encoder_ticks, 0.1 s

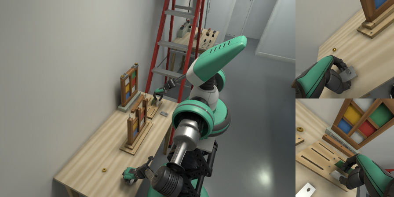R joints 68 84 -108 109 29 -26 65, 401 -385 93, -1 0 -100, 100 1 -1, 17, tips 15 31 124, 24 63 125, 6 63 125, -10 40 67, -21 39 60. L joints -10 83 -51 116 -19 -32 101, 272 342 15, 0 0 -100, -100 2 0, 32, tips 15 -22 124, 23 -68 125, 6 -69 124, -10 -43 56, -22 -41 51. Torso joints 365. Base. Camera -33 886 1158, 30 -72 -62, -90 -43 5
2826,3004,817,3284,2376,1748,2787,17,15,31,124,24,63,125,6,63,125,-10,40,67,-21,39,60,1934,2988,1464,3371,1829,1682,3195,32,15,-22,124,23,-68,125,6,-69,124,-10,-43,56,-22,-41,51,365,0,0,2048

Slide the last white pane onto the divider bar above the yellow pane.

2843,2975,769,3255,2321,1762,2851,17,15,31,125,24,63,125,6,63,125,-10,39,66,-21,39,60,1934,2985,1463,3368,1830,1682,3193,17,17,-42,119,22,-59,123,6,-61,122,-10,-43,55,-21,-41,52,365,0,0,2048
